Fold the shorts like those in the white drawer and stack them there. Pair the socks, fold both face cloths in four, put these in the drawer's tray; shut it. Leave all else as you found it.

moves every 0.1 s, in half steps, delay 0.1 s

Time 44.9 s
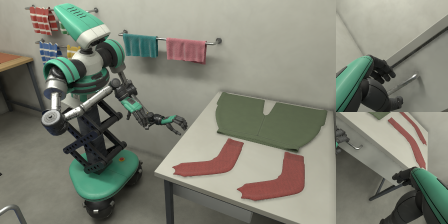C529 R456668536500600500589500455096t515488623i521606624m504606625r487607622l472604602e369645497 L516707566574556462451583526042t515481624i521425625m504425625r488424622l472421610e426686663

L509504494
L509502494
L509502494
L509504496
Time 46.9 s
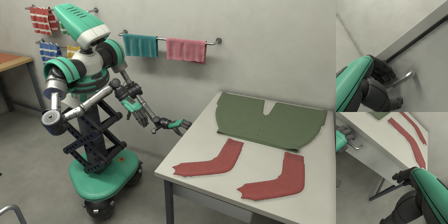C529 R456668536500600500589500455096t515488623i521606624m504606625r487607622l472604602e369645497 L527711560574556462450583526041t515481624i521426625m504426625r488425622l472422610e437682654

hold
hold
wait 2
L499502498
hold
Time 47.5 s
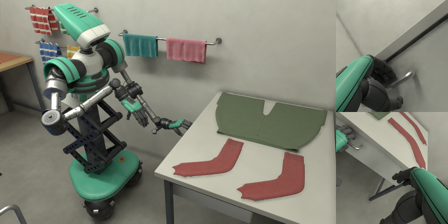C529 R456668536500600500589500455096t515488623i521606624m504606625r487607622l472604602e369645497 L527711560574556462450583526041t515481624i521426625m504426625r488425622l472422610e437682654

hold
hold
Lt500496500i500504500m500504500r500504500l500503500
Lm500505500r500505500
Lt500496500i500505500m500505500r500505500l500504500
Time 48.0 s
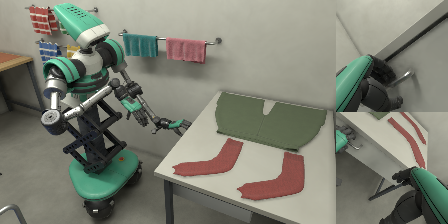C529 R456668536500600500589500455096t515488623i521606624m504606625r487607622l472604602e369645497 L527712560574556462450583526037t515480624i521428625m504428625r488427622l472424610e437682654

Lt500496500i500504500m500505500r500505500l500504500
Lt500496500i500505500m500505500r500505500l500504500
Lt500496500i500505500m500505500r500505500l500505500
Lt500496500i500505500m500505500r500505500l500505500
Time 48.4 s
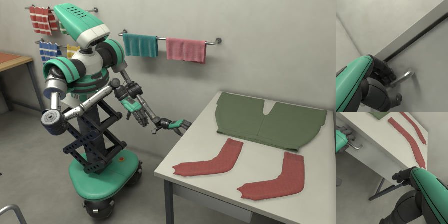C529 R456668536500600500589500455096t515488623i521606624m504606625r487607622l472604602e369645497 L527712560574556462450583526027t515476624i521433625m504434625r488433622l472428610e437682654

Lt500496500i500505500m500505500r500505500l500506500
Lt499496500i500505500m500505500r500505500l501506500
Lt499496500i500505500m500505500r500505500l501506500
Lt500496500i500505500m500505500r500505500l500506500
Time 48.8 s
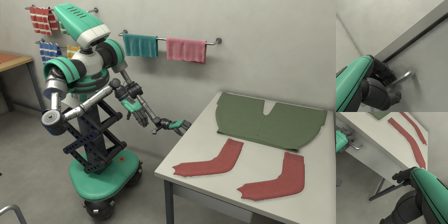C529 R456668536500600500589500455096t515488623i521606624m504606625r487607622l472604602e369645497 L527712560574556462450583526017t515471624i521439625m504440625r488439622l472435610e437682654

Lt500495500i500505500m500505500r500505500l500506500
Lt500495500i500505500m500505500r500505500l500506500
Lt500495500i500505500m500505500r500505500l500506500
Lt500495500i500505500r500504500l500501499
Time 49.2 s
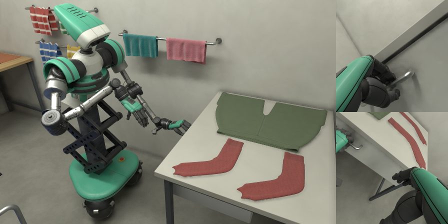C529 R456668536500600500589500455096t515488623i521606624m504606625r487607622l472604602e369645497 L527712560574556462450583526005t515465624i521445626m504446626r488445622l472443610e437682654

Lt500495500
Lt500496499i500503499m500501499r500502500l501502499
Lt502480491i499514494m500506497r500504500l500501500
Lt505465481i498522489m501510495l500502500
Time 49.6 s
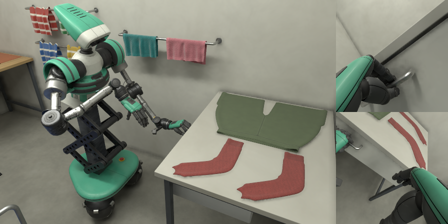C529 R456668536500600500589500455096t515488623i521606624m504606625r487607622l472604602e369645497 L527711560574556462450583526000t515462625i521447626m504450625r488449622l472443609e437682654

Lt506460475i497524487m501511494r501507496l501503499
Lt506462476m500508495r501508496l501504499
Lt506463477i498524487m500508495l501505499
Lt506463477i497524487r501505497
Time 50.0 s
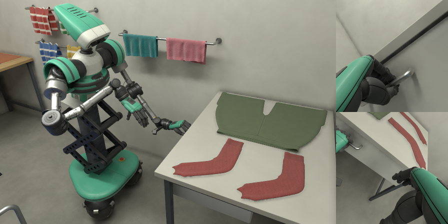C529 R456668536500600500589500455096t515488623i521606624m504606625r487607622l472604602e369645497 L528712560573556462450583526000t515458623i521450625m504455623r487452621l472443609e437682654

Lr502506497
Ll502506498
L493496503498498501500t506462476r502505498l501504499
L483496507
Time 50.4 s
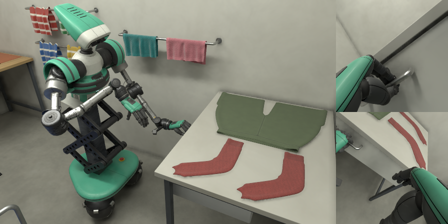C529 R456668536500600500589500455096t515488623i521606624m504606625r487607622l472604602e369645497 L528712560573556462451583527000t516458623i522450625m506455623r487453621l472444610e437681654

L472496511
L456496520t505462476l501505498
L445494524
L441494526
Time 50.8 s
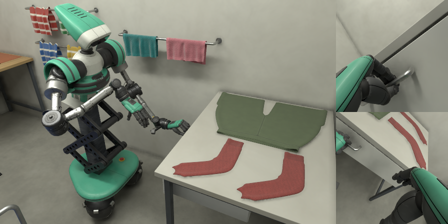C529 R457668536500600501589500455096t515488623i521606624m504606625r487607622l472604602e369645497 L524712562573556462450583527000t516457623i522449625m506454623r488451622l472443610e435683656

L443494525
L443496525
L443496525l501505499
L441494526
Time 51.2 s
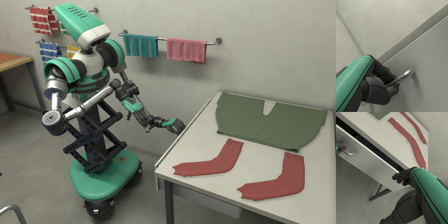C529 R457668536500600501589500455096t515488623i521606624m504606625r487607622l472604602e369645497 L516712566573556462450583526000t516457623i522449625m506454623r488451622l472443610e429685663

L441494526
L441494526
L443494525
L443494525
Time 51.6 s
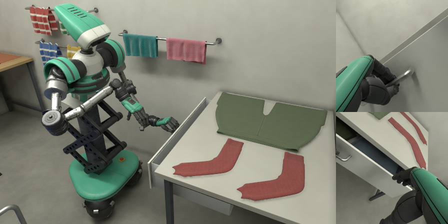C529 R456668536500600501589500455096t515488623i521606624m504606625r487607622l472604602e369645497 L507712571573556462450583527000t516457623i522449625m506454623r488451622l472443610e423686670

L443494525
L441494526
L441494526
L441494526
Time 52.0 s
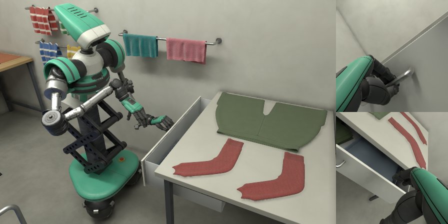C529 R456668536500600501589500455096t515488623i521606624m504606625r487607622l472604602e369645497 L498712575573556462450583527000t516457623i522449625m506454623r488451622l472443610e418687676

L441494526
L441494526
L441494526
L443494525
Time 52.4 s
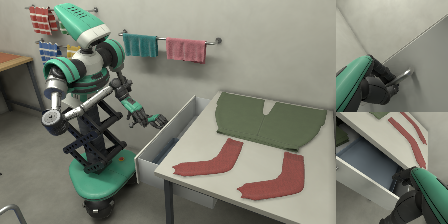C529 R456668536500600501589500455096t515488623i521606624m504606625r487607622l472604602e369645497 L490712579574556462451583527000t516457623i522449625m506454623r488451622l472443610e414686681

L443494525
L441494526
L441494526
L441494526498498501500
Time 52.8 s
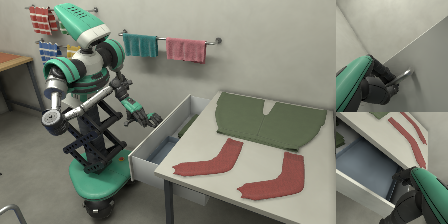C529 R456668536500600501589500455096t515488623i521606624m504606625r487607622l472604602e369645497 L480712584574556462451583527000t516457623i522449625m506454623r488451622l472443610e408684688

L441494526
L441494526
L445494524
L451494522
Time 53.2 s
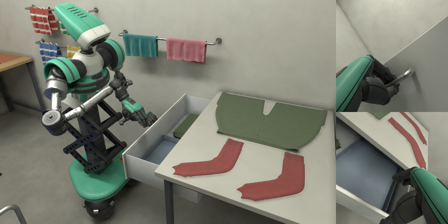C529 R456668536500600501589500455096t515488623i521606624m504606625r487607622l472604602e369645497 L473712588574556462450583527000t516457623i522449625m506454623r488451622l472443610e405682692

L461494516
L471494509
hold
L483494505
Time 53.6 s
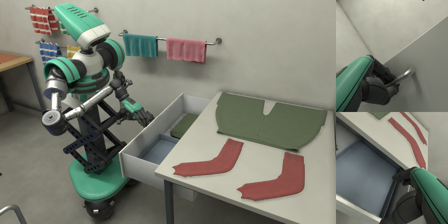C529 R456668536500600501589500455096t515488623i521606624m504606625r487607622l472604602e369645497 L469712590574556462450583527000t516457623i522449625m506454623r488451622l472443610e403681695

hold
E502504
E507518
E512533
E512537
hold
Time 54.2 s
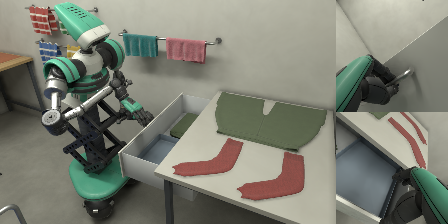C529 R456668536500600501589500455096t515488623i521606624m504606625r487607622l472604602e369645497 L469712590574556462450583527000t516457623i522449625m506454623r488451622l472443610e403681695

hold
hold
Li497524487
Lt505463476m499507496
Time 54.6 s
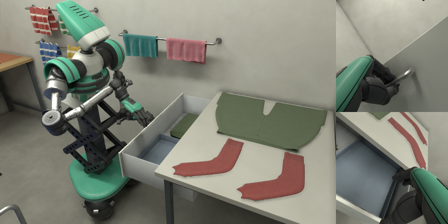C529 R456668536500600501589500455096t515488623i521606624m504606625r487607622l472604602e369645497 L469712590574556462450583527000t516457623i521449625m506454623r488451622l472443610e403681695

hold
Lt505464476i498523488m499506496
Lm499507496
R498498505502500499500 Lt505463476i498524487l501506498
R498502511506500500500
R498506520511498502500
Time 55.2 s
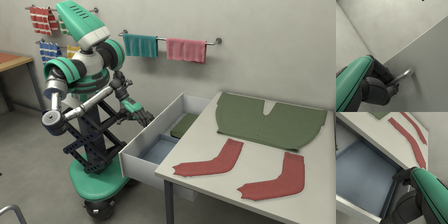C529 R457668536500600502589501455096t515488623i521606624m504606625r487607622l472604602e369645497 L469712590574556462451583527000t515457622i521449625m504455623r488451622l472442610e403681695

R501508527518498504500e504500501 Lt506463477i498525487m502507495
R502510535525498504500e504500501
R502512542530500507500e505502502
R501512551537500508500e506506504
